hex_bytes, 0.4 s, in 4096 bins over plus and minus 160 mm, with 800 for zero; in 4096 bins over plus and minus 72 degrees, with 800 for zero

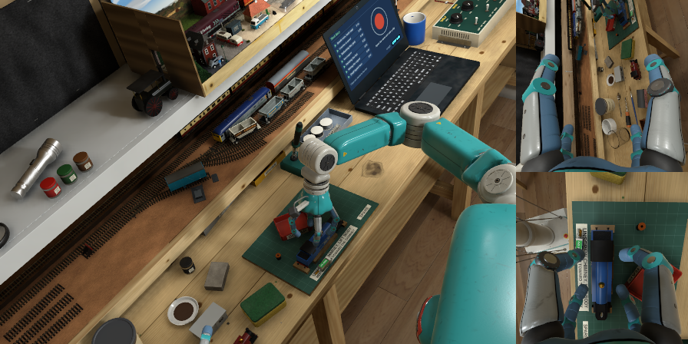R -66 1002 807, -19 95 -23, -13 21 97, 62, tips 0 -38 123, 38 0 123, 0 38 123, -38 0 123. L -245 742 349, -7 52 85, 93 34 -14, 126, tips 0 73 123, 73 0 123, 0 -73 123, -73 0 123. Base. Camera 1090, -14 68 72, 98 20 0

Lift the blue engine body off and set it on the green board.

7ED7FB80D80080480980B800800800800800800800800800800800800800800800800800800000800800800800800800800800800800800800800800800
